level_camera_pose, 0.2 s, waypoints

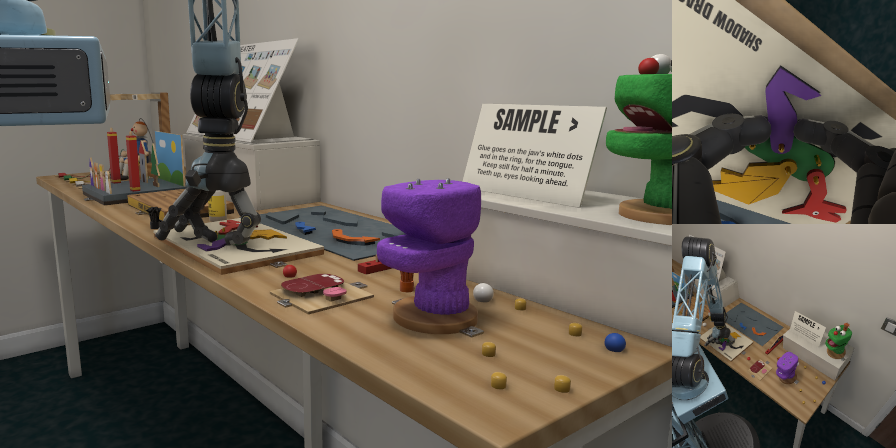R -227 295 1151, -4 100 1, -92 -4 40, 20, tips 0 -24 158, 30 116 164, 0 19 160, -30 120 161. Camera 313, 0 22 97, 100 1 0
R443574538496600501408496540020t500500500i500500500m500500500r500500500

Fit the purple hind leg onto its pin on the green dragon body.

R443574538496600501408496540005t500502499m500497499r500501499
